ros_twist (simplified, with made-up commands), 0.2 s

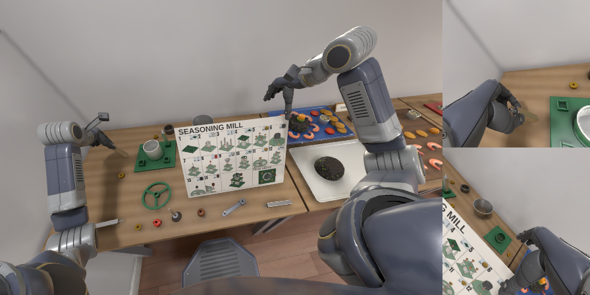R 504 -278 301, 0 0 -100, 97 25 0, 96, tips 15 -12 123, 21 106 124, 4 106 125, -13 107 122, -28 104 102. L 583 388 127, 12 -16 -98, -84 -54 -1, 4, tips 15 -33 124, 16 -58 126, 7 -45 63, -10 -43 56, -22 -42 51. Base. Camera 108 -13 622, 61 -10 -79, -17 -99 0

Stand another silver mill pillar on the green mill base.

right_twist: {linear: {x: 0.000, y: 0.000, z: 0.000}, angular: {x: 0.00, y: 0.00, z: 0.00}}
right_gripper: {position: 0.096}
right_thumb: {thumb_x: 0.000, thumb_y: 0.000, thumb_z: 0.000}
right_index: {index_x: 0.000, index_y: 0.000, index_z: 0.000}
right_middle: {middle_x: 0.000, middle_y: 0.000, middle_z: 0.000}
right_ring: {ring_x: 0.000, ring_y: 0.000, ring_z: 0.000}
right_little: {little_x: 0.000, little_y: 0.000, little_z: 0.000}
left_twist: {linear: {x: 0.072, y: -0.076, z: 0.015}, angular: {x: 0.32, y: 0.12, z: -0.99}}
left_gripper: {position: 0.000}
left_thumb: {thumb_x: 0.000, thumb_y: 0.000, thumb_z: 0.000}
left_index: {index_x: 0.000, index_y: 0.000, index_z: 0.000}
left_middle: {middle_x: 0.000, middle_y: 0.000, middle_z: 0.000}
left_ring: {ring_x: 0.000, ring_y: 0.000, ring_z: 0.000}
left_little: {little_x: 0.000, little_y: 0.000, little_z: 0.000}
cmd_vel: {linear: {x: 0.000, y: 0.000}, angular: {z: 0.00}}
